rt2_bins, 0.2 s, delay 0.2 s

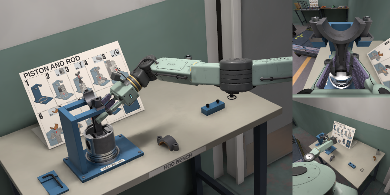R 855 430 930, 39 82 -42, 90 -43 -1, 24. Base. Camera -101 1444 1711, 52 -71 -47, -83 -54 -11

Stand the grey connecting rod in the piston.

0 128 128 127 128 128 128 234 128 128 128
